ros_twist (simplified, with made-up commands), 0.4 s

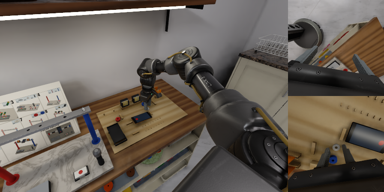R 601 -467 32, 0 0 -100, -39 92 0, 38. L 354 411 235, 0 0 -100, 89 46 0, 110. Base. Head -38 38. Camera 118 -53 620, 61 -49 -62, -62 -78 0

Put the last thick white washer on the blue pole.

right_twist: {linear: {x: 0.000, y: 0.000, z: -0.018}, angular: {x: 0.00, y: 0.00, z: 0.01}}
right_gripper: {position: 0.038}
left_twist: {linear: {x: 0.000, y: 0.000, z: 0.000}, angular: {x: 0.00, y: 0.00, z: 0.00}}
left_gripper: {position: 0.110}
cmd_vel: {linear: {x: 0.000, y: 0.000}, angular: {z: 0.000}}
head: {pan: 0.00, tilt: 0.00}
